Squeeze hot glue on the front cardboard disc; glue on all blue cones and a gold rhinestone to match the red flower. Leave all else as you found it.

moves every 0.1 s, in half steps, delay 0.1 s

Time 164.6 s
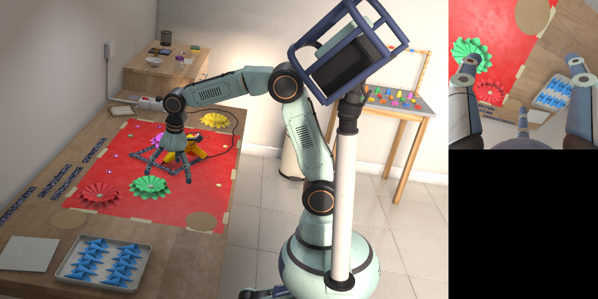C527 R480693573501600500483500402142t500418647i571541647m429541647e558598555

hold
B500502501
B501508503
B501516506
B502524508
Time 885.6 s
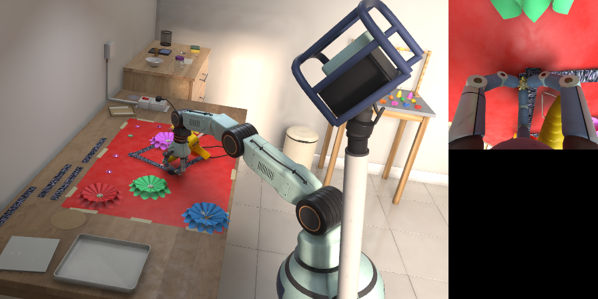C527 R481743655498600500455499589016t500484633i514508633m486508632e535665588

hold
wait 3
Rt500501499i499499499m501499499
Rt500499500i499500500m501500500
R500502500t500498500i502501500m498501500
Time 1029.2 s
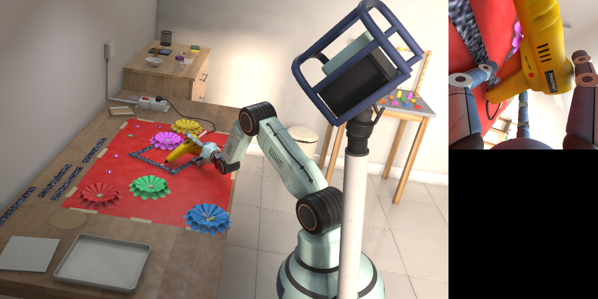C527 R501728689451519585517407531101t500444647i578545643m475514647e547644589

Rt500502500m505497500
Ri495497501m505497500
Rt500501499i500499500m505497499
Rt500502500i501500500m502499499
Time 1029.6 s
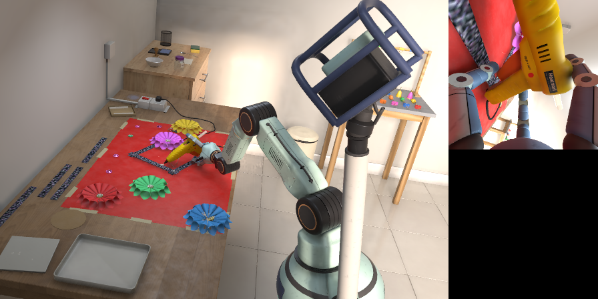C527 R501728689451519585517407531086t500447646i568539646m481511647e547643589

Rt500504500
Rt500505500
Rt500501500
Rt500502500i493497502m505496498
Rt500506500i488493504m510494496
Rt500509499i485492504m513492494
Rt500509499i488493503
Rt500509499i490494503m510493495
Rt500509499
Rm509492495
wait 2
R500482500
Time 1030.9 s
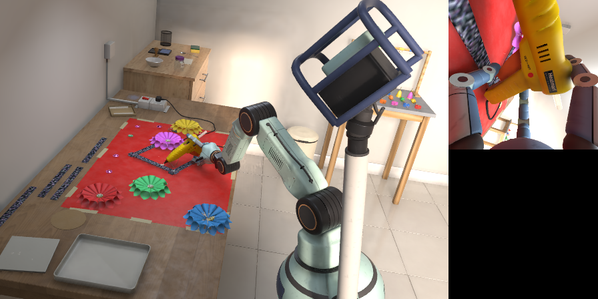C527 R501728689451519585517407531081t500449647i565538647m484511646e547644589

R500456500500498500500
R504416495503496499500
R509388482509492495500
R513380456518480488500i492496502m508493496
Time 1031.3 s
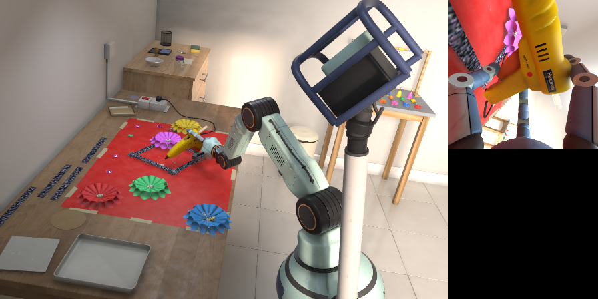C527 R502715688450519584515406530081t500449647i565537648m484510646e551631584

R514392428526464478500
R510416400530452473500
R502442380531446471500
R499466373529444475500
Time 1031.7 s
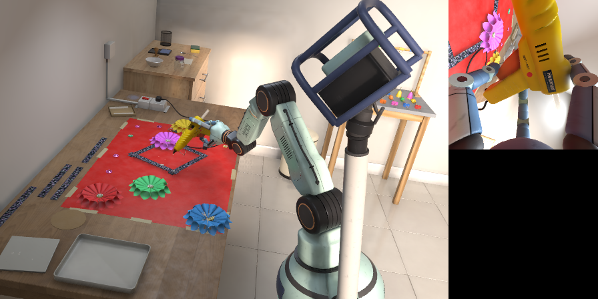C527 R504694670430514570492401512080t500449647i565536647m484509646e559614573

R501480367525442480500m507493496
R506490367521444485500
R509494364520444487500
R514496361517446490500
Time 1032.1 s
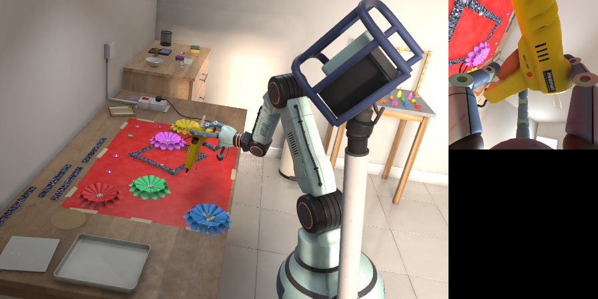C527 R504690640409516539478404486080t500449647i565536647m484509646e565607567

R520498364516448493500
R525496368518448498500i493497502m506493496
R527496373519450501500
R523512399522458504500
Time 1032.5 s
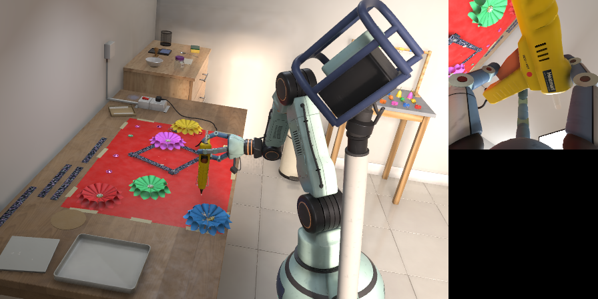C527 R508689610402517506483408465080t500449647i565536647m484509646e569603562

R514530432523470507500
R507544466515482506500
R502544490
R500526500i494496502m505494497
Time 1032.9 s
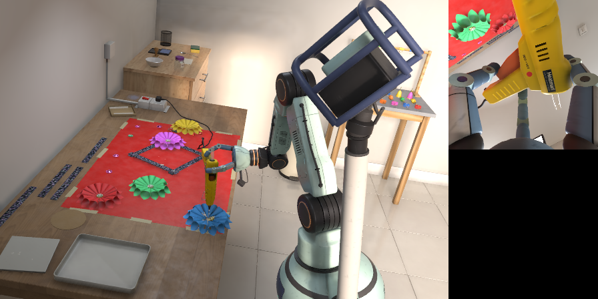C527 R510696597401513490493413451080t500449647i565536647m484508646e567608570

R500510500498500499500
hold
hold
hold
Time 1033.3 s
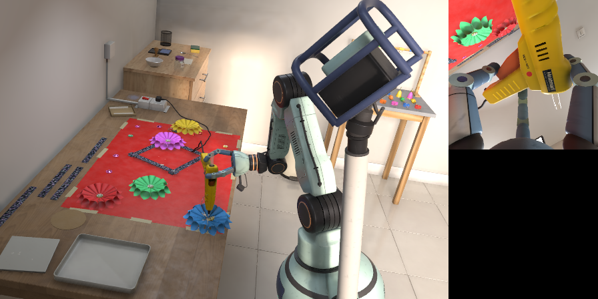C527 R510698597401513490493413451080t500449647i565536647m484508646e567609571

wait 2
R498502499
R498508499500502500500
R498510499502502501500
R498508499
hold
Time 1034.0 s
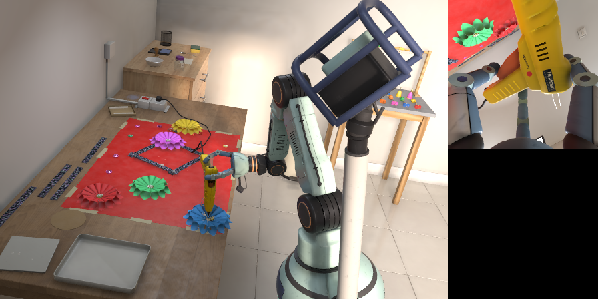C527 R510700597401513491493413451080t500449647i565536647m484508646e566610572

hold
hold
R500500500499502502500t500515498i487493503m511491494
R501502503t500519498i482490504m514489492
Rt500520497i480489503m515488492
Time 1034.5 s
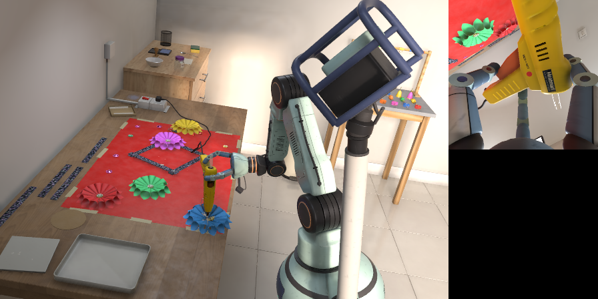C527 R510700597401512491493413451079t500450646i565536648m484508646e566611573

R501500503
Rm514491492
hold
hold
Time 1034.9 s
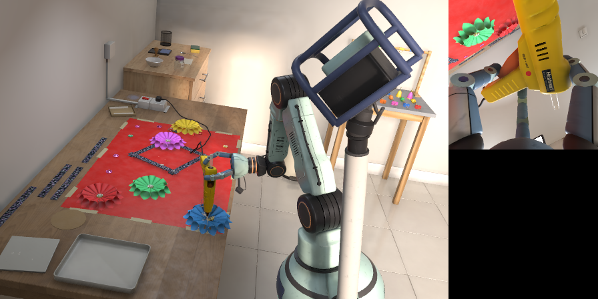C527 R510700597401512491494413451075t500451646i563535648m485507646e566611573

Rt500514498i486492502m511492494
R499500497t500513498i489493502m509493495
R500500496t500511499i490494502m508494496
R500498496i491495502m507495496
Rt500510499i491496502m507495497
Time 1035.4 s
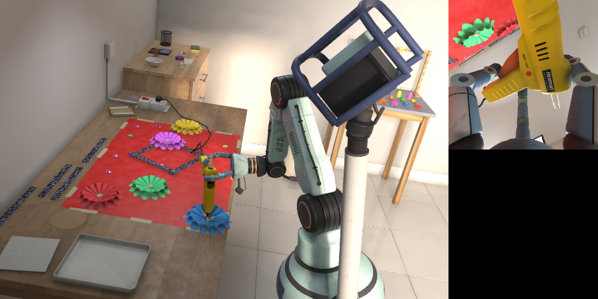C527 R510700597401512491493413451076t500451647i564535647m485507646e566611573

Ri492496502m506495497
R500500500t500509499
Ri492496502
Rt500513498i487494503m509492494
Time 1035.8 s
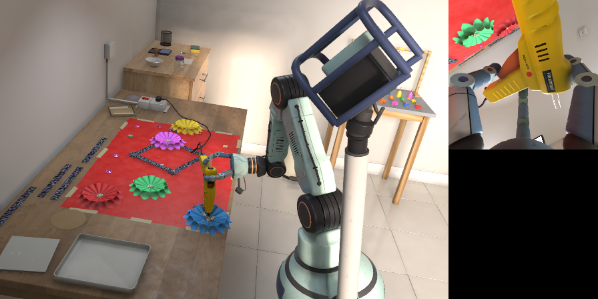C527 R510700597401512491493413451078t500450647i565535647m485508646e566611573

R502500505502500501500t500524495i472485503m520486486
R502502512504500500500t500534491i459477500m529481477
R503500514i459477499
R503500510m527483479
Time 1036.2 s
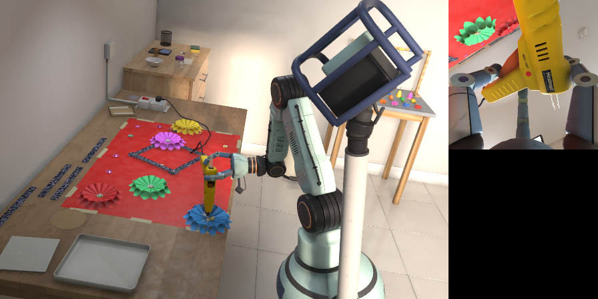C527 R510701599401513492494414449070t500454646i561534648m488506644e566611573

R500500504m524484481
Rm523485482
R500498500
Ri464477499m523487483
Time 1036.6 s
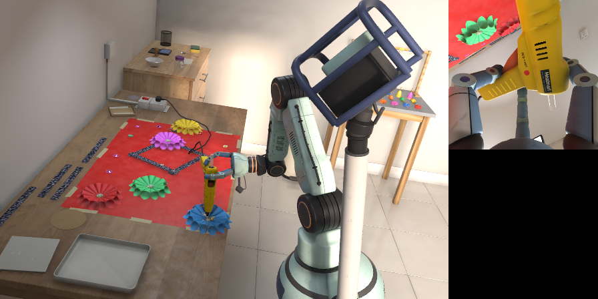C527 R510701599401513492493414449066t500455646i559534648m489504644e566611574

hold
hold
R500500496t500522495i474482502m516491490
R498500488t500517497i482486503m511493494
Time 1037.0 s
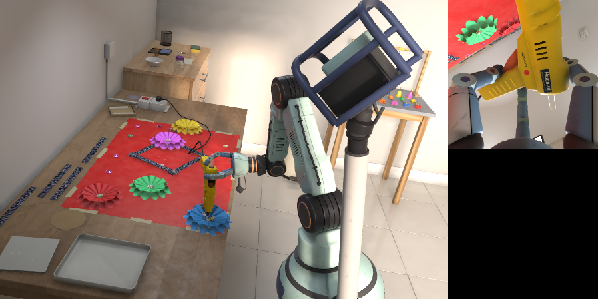C527 R510701599401513492493414449066t500455646i559533648m490504644e566611574

R498498488t499513498i487489503m507495497
R499498491t499512498i489491502m505495497
R500500496t499511498i490493502m504494497
Rt499512498i491495502m503493496
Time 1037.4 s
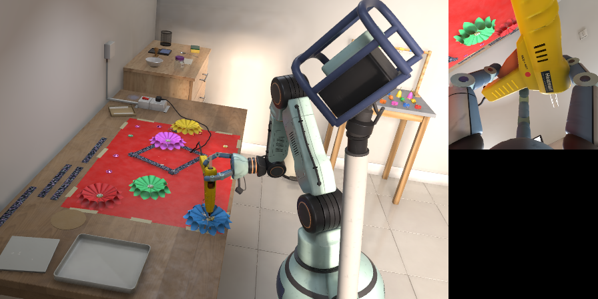C527 R510701597401513492493414449073t500451646i563534647m489508646e566611573

Rt499511499i492496502m503493497
Ri493496502m502493497
Rt500511499i494496502
Rt500515498i490494502m504491496
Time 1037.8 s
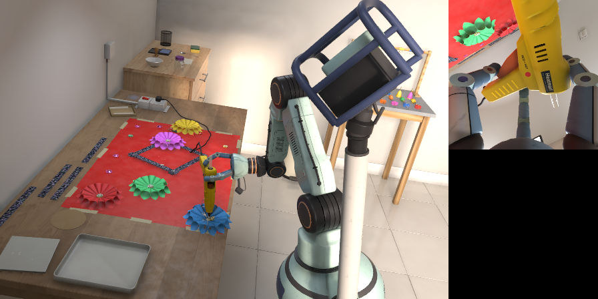C527 R510701597401513492493414449075t500450647i563535647m488508645e566611573

R503498503499502504500t500526495i474485503m515485489
R506498507499504508500t500534491i461477500m523480480
R505498509t500534491
R503498510i463477499
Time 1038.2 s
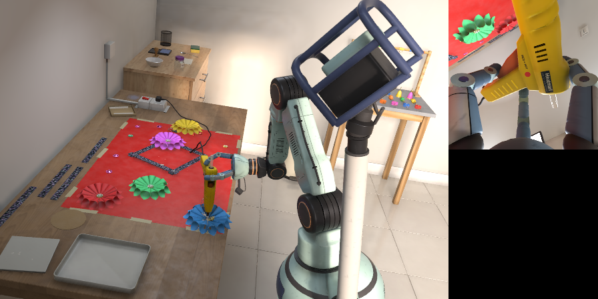C527 R511700598401509493496414449069t500453646i560534648m490506644e566612575

Rm522483482
Ri465477499
R500500500
Ri466477499m521486484
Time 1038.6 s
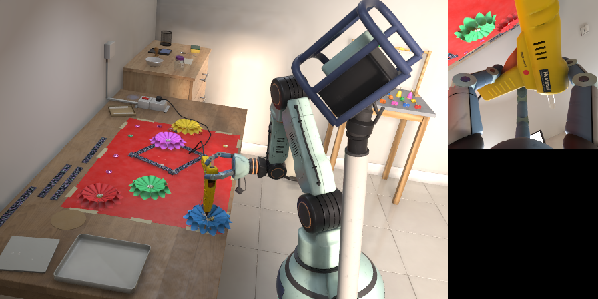C527 R511700599401509493496414449066t500455646i559532648m490503644e566612575

hold
hold
R500500494t500522495i475483501m514490491
R498500488t500517497i483487502m509493495
R498498488t499514498i487490502m506495497
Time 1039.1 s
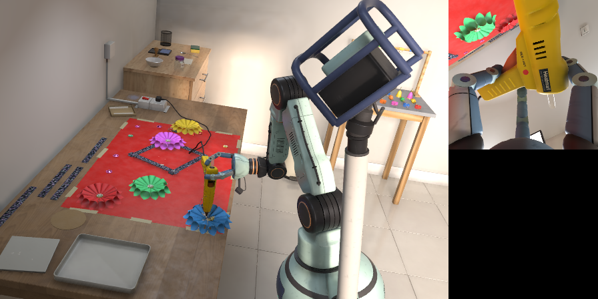C527 R511700598401509493496414449067t500455646i559532648m489504644e566612575

R499498491t499512498i490492502m505496497
Rt499512498i491494502m504495497
Rt499512498i493495502m503493496
Rt499512499i494496502m503493497
